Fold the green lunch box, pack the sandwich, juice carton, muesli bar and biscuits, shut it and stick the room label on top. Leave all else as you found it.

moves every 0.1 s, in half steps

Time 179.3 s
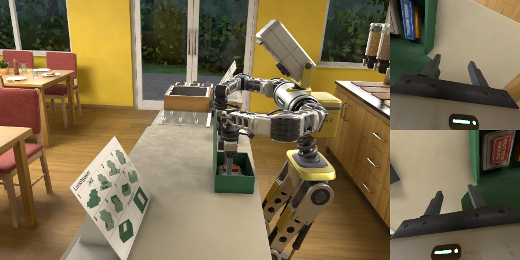C521 R537659656500600500500500400060e569606721 L538659551500600500501500400066e571591488

L500500500
hold
hold
hold
L500502500
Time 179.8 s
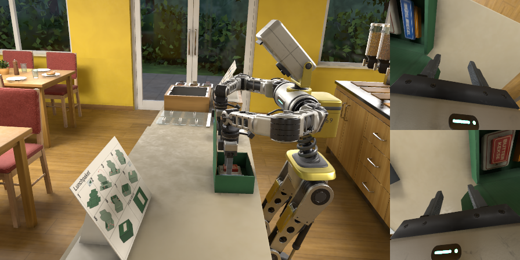C521 R537659656500600500500500400060e569606721 L538659551500600500501500400066e571591488

hold
hold
hold
B496500499
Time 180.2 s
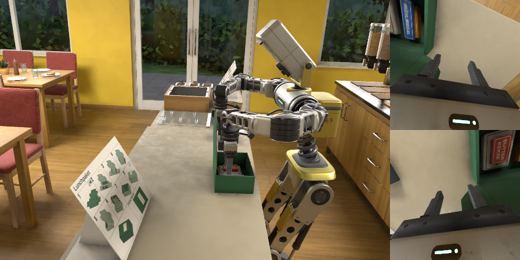C521 R537659656500600500500500400060e569606721 L538659551500600500501500400066e571591488

B486500496
B472500491
B458501486
B448501483
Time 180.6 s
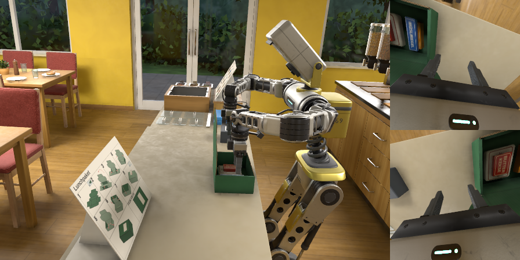C521 R553659659501600500497500400060e583606722 L550659554500600500498500400066e579591490

B442501482
B441501482
B445501483
B453500485
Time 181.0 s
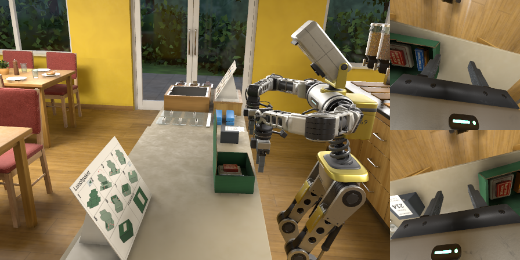C521 R581659662500600500492500400060e615606724 L573659558500600500492500400066e598591492

B464500488
B478500493
hold
hold
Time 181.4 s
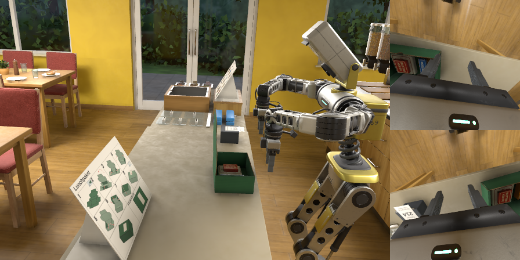C521 R591659663500600500490500400060e629606724 L581659559500600500490500400066e607591493

hold
hold
hold
hold
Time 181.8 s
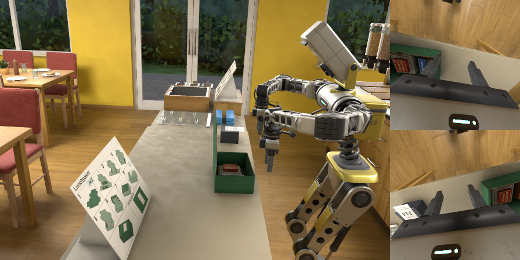C521 R590659663500600500490500400060e628606724 L580659559500600500491500400066e606591493

R496498498500496500491 L496498500500504500484
R473490494496478502500 L476488500504522502500
R451480491494458505500 L452478503507542505500
R441476488493450507500 L442474503509552505500
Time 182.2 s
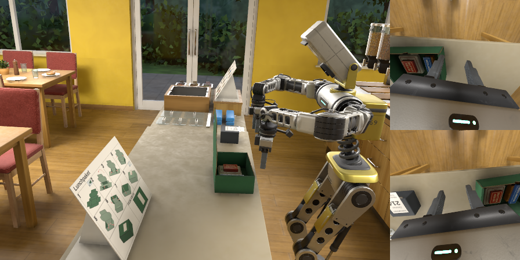C521 R583656662498600497512497401051e626606723 L573656559498600503469503405050e606591493

R438476486493448507500 L442472503509554505500
R438476486493448507500 L444472503509554507500
R440476486493448507500 L442474503509554507500
R443476487493448507500 L442474503509554507500e489494511
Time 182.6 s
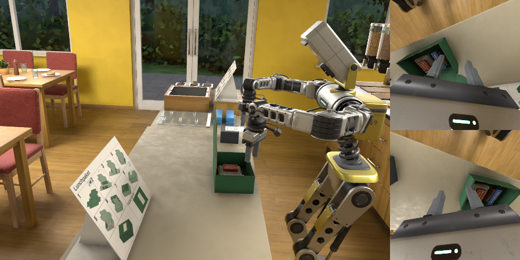C521 R570651659496599490549493413051e620605718 L560650560497599511434506425050e604591494

R441476488493448507500 L444474503509554507500e485494515
R440476486493448507500 L444472503509552507500e484496518
R440476486493448509500 L444472503509552505500
R441476488493448509500 L444472503509554505500
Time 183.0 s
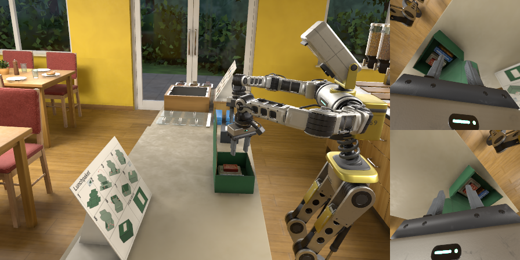C521 R556645656497598483579492440051e613604712 L548644560499598519410507458050e601590498

R443476487495448507500 L446474503509554507500
R443476487495448507500e464484461 L446474503509554507500
R442476485493448507500 L444476503507550507500
R443478487493448507500 L435488512505536506500
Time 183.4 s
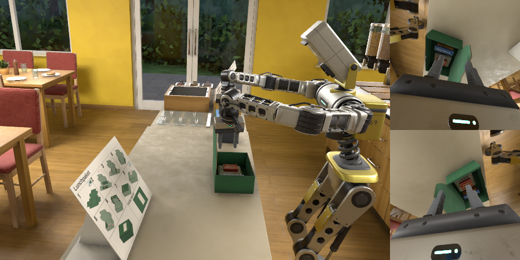C521 R544640653501597477597493475051e605601703 L536638561503597525400504495050e595591506

R440480486493450507500 L430506523504522504500
R432492480495466507500 L454534524502510502500
R431510474498482504500 L484556522e486518521
R458536476 L500568518e496520504
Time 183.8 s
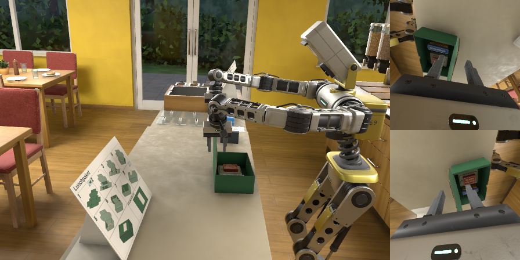C521 R530640648504596474600496498051e596599687 L527647566504596526400504502050e588594516

R486558481 L504566516
R499568486500500502500 L503540512
R500564484
R501538488
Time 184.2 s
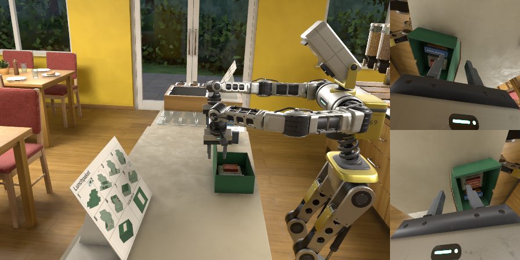C521 R529654644503597474600496498051e595606684 L528654568504596526400503502050e588597516

R502514496 L500500498
hold
hold
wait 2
R498498500
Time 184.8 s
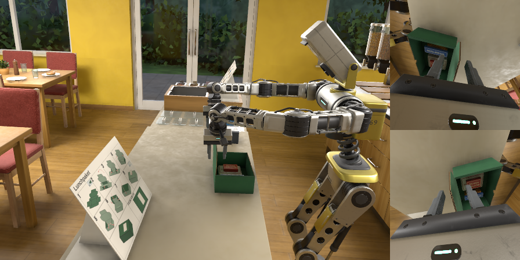C521 R529654644503597474600497498051e595607684 L528654568504596526400503502050e588597516

hold
hold
hold
R500500498500500500460 L500500500500500500460
R500500498500500500460 L500500500500500500460
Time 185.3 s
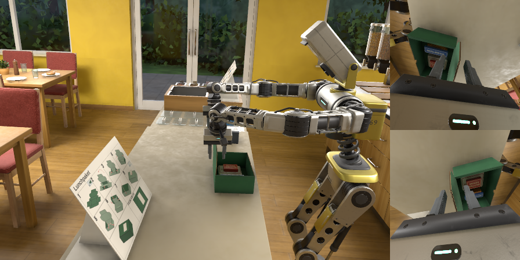C521 R529654644503597474600497498026e595607684 L528654568504596526400503502029e588597516

R500500500500500500460 L500500500500500500460
R500500502500500500488 L500500500500500500486
hold
hold
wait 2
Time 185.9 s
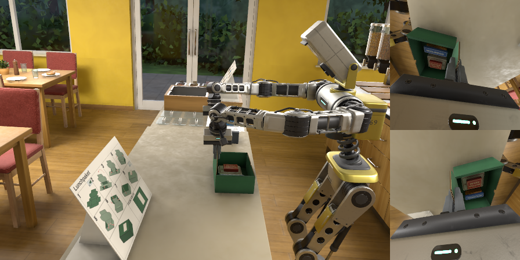C521 R529654644502597474600497498002e595607684 L528654568503596526400503502002e588597516

R510500499500524502500 L510500501500478502500
R518500496500546504500e521502552 L518500504498454504500
R522502496500554504500 L522500504498446504500
R522502494500554504500 L521500506500446504500
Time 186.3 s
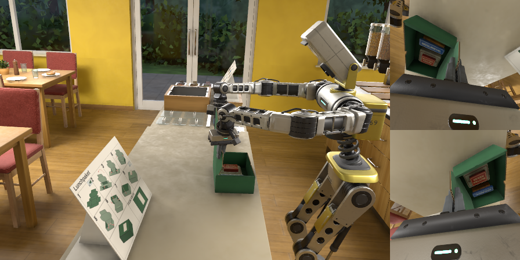C521 R533654644491597476594501466002e599607693 L532654569492596525405499470002e591596510

R519502492500554504500 L519502508500446504500e516480478
R517502490498556502500 L517502508500444502500e511482487
R517502488498556502500 L515502511502444502500e507490491
R517502488498554502500 L515502511502446502500e504486498
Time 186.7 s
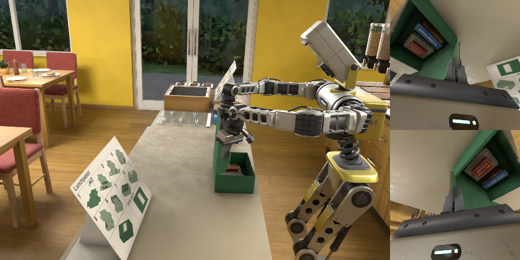C521 R537654642478596481572503431002e602608699 L536654570479596520425497434002e594593506

R515502487498554504500 L515502513502446504500e500488502
R513502485496554504500 L513502515502444504500e497492506
R513504485496554504500 L513502515504446504500e495488511
R512504483497554506500 L511502515505446506500
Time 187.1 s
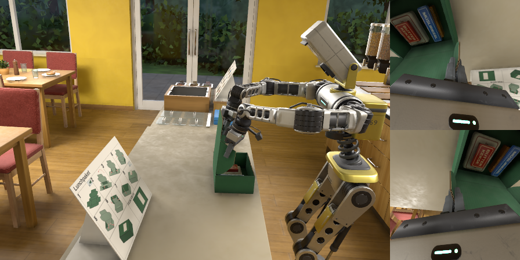C521 R540655639468594490538503408002e603608700 L539655573468594511458497409002e594591506

R510504483495554507500 L511504515505446506500
R510504483495552509500 L509504515507446507500
R510506483493552509500 L510504517507446509500
R511508485493550513500e490504483 L511506515507450511500
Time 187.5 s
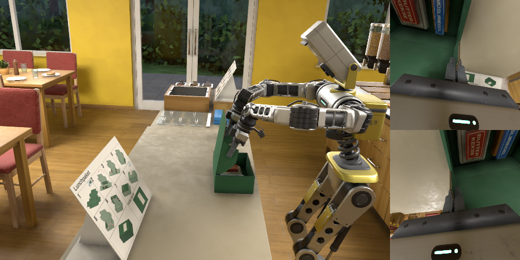C521 R542655635459591501498500400002e601609697 L541656577459591501498500400002e592590511

R521516490494534527500 L521516508507468527500
R532526497498514542500 L532526501502486542500
R536532501501502550500 L538532498501496548500
R532536501503498550500 L534536497499502550500e492536505
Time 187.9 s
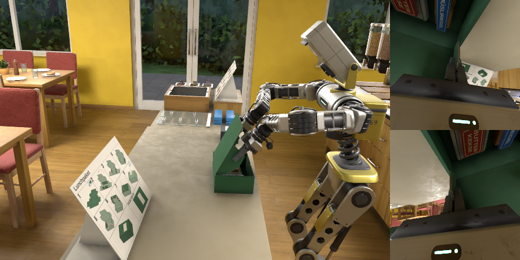C521 R549661634431573504490496401002e605614701 L548661577431572499506504400002e591594510

R528540503505496550500 L528538497497504549500
R524542504507496550500 L524540498497504549500
R520544504507496550500e518556496 L520542498497504549500e494588523
R518542502504496546500e515552491 L516540498496504547500e506600518
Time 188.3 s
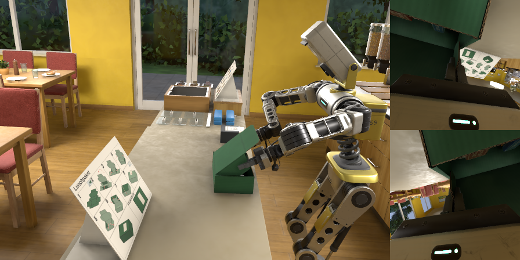C521 R554669635409541503496497400002e610626703 L553670577408540501501503400002e589609515

R512528501503498528500 L510524499499502528500e507566511
L504508500e504520502
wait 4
L498500502
L496500502
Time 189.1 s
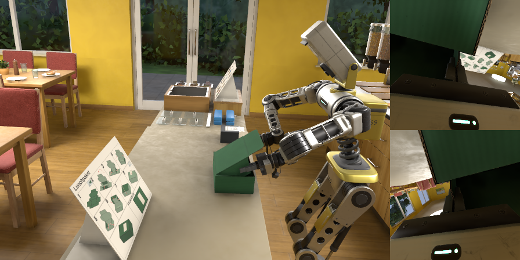C521 R555671634406533503496497400002e611630701 L554672577405533501500503400002e590618516

hold
hold
R498504500500500500538 L498500502500500498538
hold
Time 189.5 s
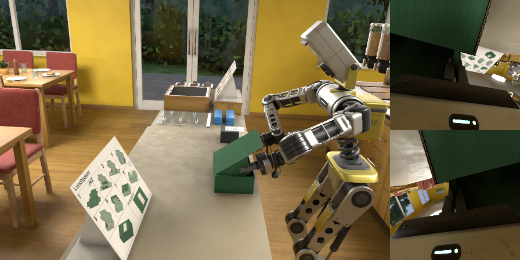C521 R555672634406533503496497400020e611631701 L554672577406533501500503400020e590617516

hold
hold
R504496502500496498500 L504498500500502498500
R526484498501480490500 L528486501497520490500e520486458
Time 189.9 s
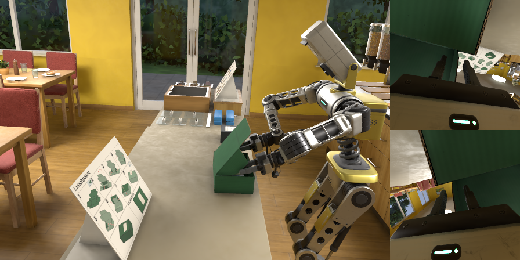C521 R555672635406534502497497400040e611630702 L554672577406534502499503400040e590617515

R550474495502462480500 L551476503496538482500e545476419
R555472503504454476500 L544474500501540490500e560482410
R546476518508454475500 L528482497506536497500e564486418
R532474545513458471500 L520486496506534501500e571490423
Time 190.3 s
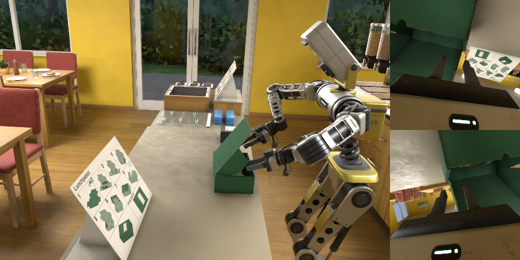C521 R565667635414547478523498403040e620616717 L562667577412541524475504403040e601613498

R520462564517464470500 L519486492506534499500e580490430
R512440545521464484500 L516492474496528484500e582472436
R510422517526462498500 L508498459487520469500e581458440
R506418499528462503500 L506496455487518465500
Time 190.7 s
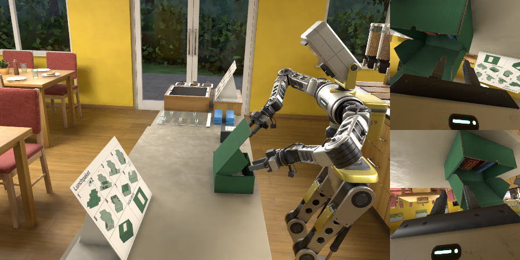C521 R569654645432564463553509416040e635596727 L566665572425551543454506411040e619607484

R503420494527464506500e522450504 L506496459487516467500
R503422486527464509500 L495490450487508469500
R502424476530464515500 L477482432487496473500
R498436462532466517500 L463478431493492473500
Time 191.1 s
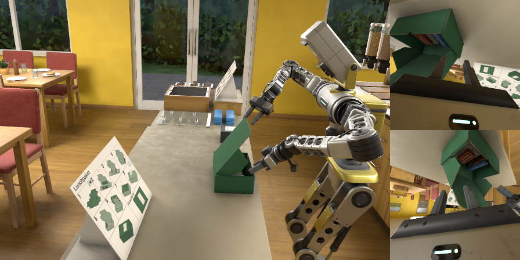C521 R570638643438567459571526434040e638584726 L565663562440568542450509414040e630600478

R497458452527470513500 L457480446503494470500e510492497
R495472446523470512500 L452482460511496469500e492500503
R494480432525468512500 L445490471517494464500e469496511
R494484414529464513500 L434500482520494460500
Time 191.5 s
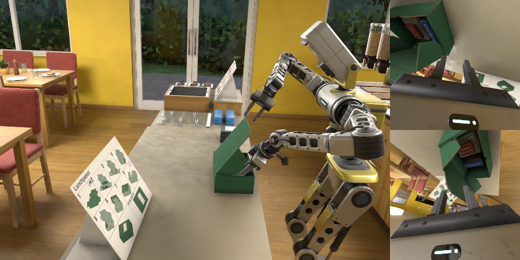C521 R569629629441569459580547464040e628573717 L553658550457579543460526412040e628598479

R491488404532462515500e435440410 L426516499522494458500
R491486404532460515500e445442403 L421530518522492458500
R496490432523472510500 L422538527520492458500
R499496472508488503500 L424540529520492462500
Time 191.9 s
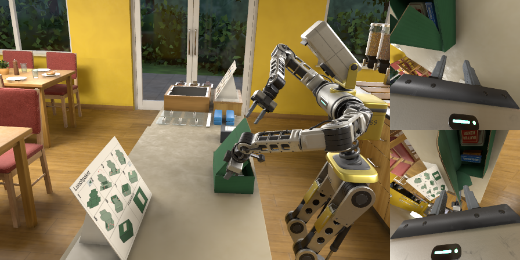C521 R568626610445573459580560498040e616562698 L536664552481581555476551417040e608598491

L434536526517492466500
L446530521513494473500
L451524515512494479500
L453524513510494481500
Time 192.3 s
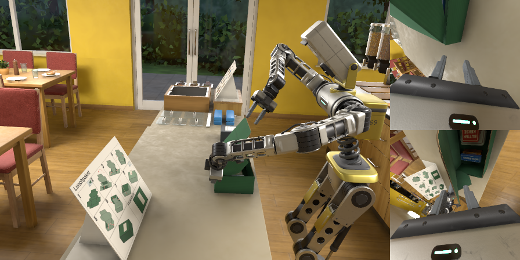C521 R568626610445573459580560499040e616562698 L523671558497577564493564423040e593608508

L467518511507494487500
L486508505503496494500
hold
hold
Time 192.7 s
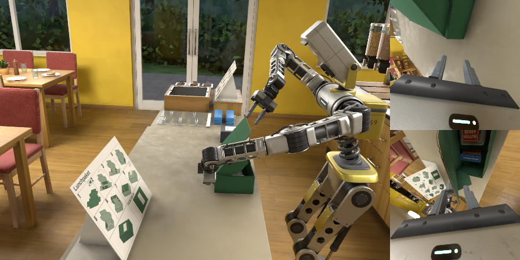C521 R568626610445573459580560499040e616562698 L519673559500574567499567426040e588612517

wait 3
L500500498
hold
hold
R496502498 L501502506
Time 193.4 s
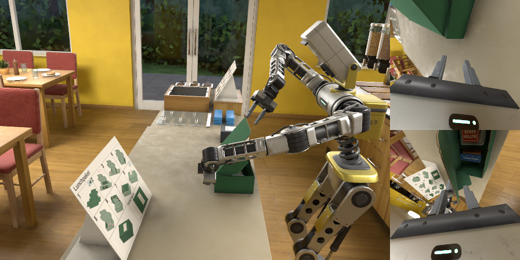C521 R568626610445573459580560499040e616562698 L519673559500574567499567426040e588612516

R481518490500502498500 L504514540e497516506
R466534479 L507528576500502500500
R464540475500502498500 L507534594
R472534481 L507532594500502500500
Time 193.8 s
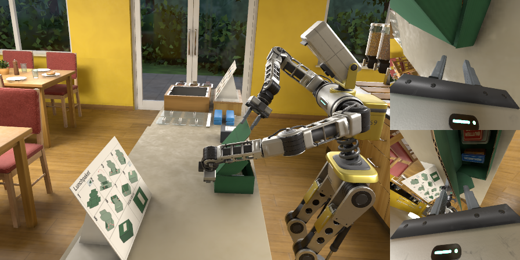C521 R561633606446574459581558497040e610565693 L521679575501574567498567426040e587616520

R485520489 L507532594
L509532590
L519524571500500500500
L526516546
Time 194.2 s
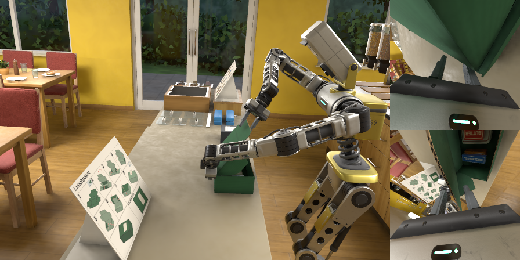C521 R560635605446574459581558497040e608567691 L524685593502575567498567426040e585620528

L518508520
Le498494498
L502500500500502500500
R500500500
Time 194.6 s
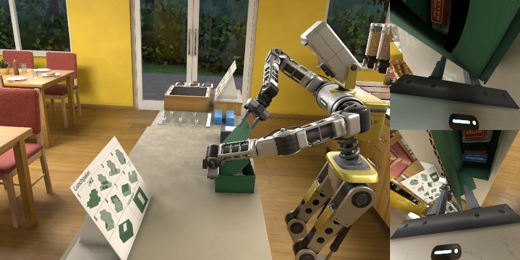C521 R560635605446573459581558497040e608567692 L526685594502574567497567426040e585619528

L500500500
R500500500500500500460
hold
hold
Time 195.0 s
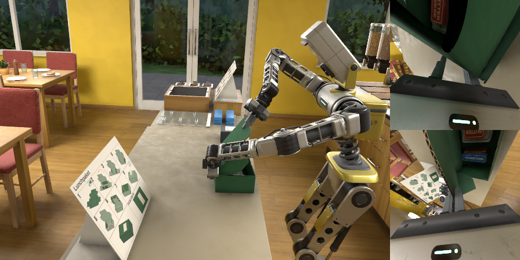C521 R560635605446574459581558498003e608567692 L525685594502574567497567426040e585619528

hold
hold
hold
R506510501502502520500
R514518501502502540500
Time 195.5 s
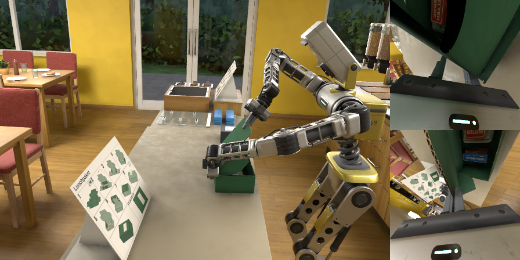C521 R560635605445573460580560498002e607568692 L525685594502574567497567426040e585619528

R516522500503502548500
R516520498501500550500
R514522499501500550500
R512522497501500552500e463568465
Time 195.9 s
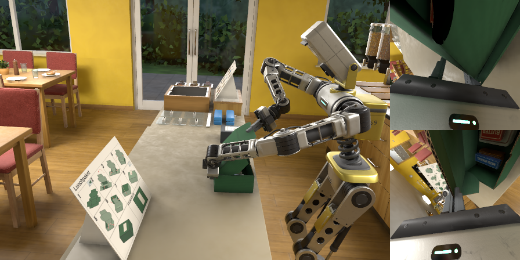C521 R565640605420546461550586499002e601581690 L526685594502574567497567426040e585619528

R510524497501500552500
R508524497501500550500
R506522497501500550500e477586468
R504522498501500550500e488602481 Le500496500
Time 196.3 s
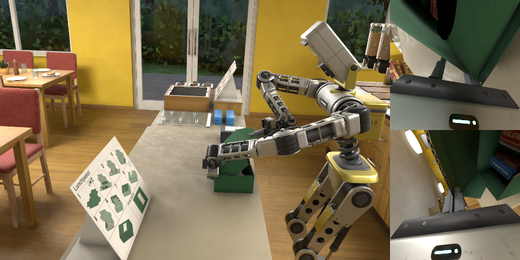C521 R567645605409513460514599499002e594597682 L525685594502574567497567426040e585619528

R500522498503500550500e501606494
R498522500503500550500e510598497
R496522500501502550500e516592496
R496520500503502548500e520582498
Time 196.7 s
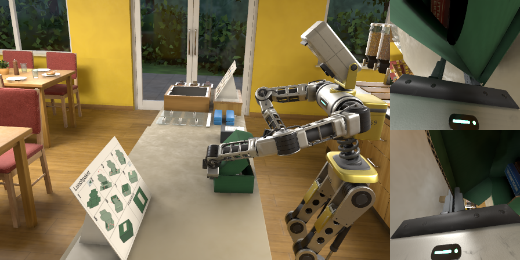C521 R567649605411478460476597500002e596619681 L525685594502574567497567426040e585619528

R498514500501502530500e514550499
hold
hold
R502502502502508478540e505502516
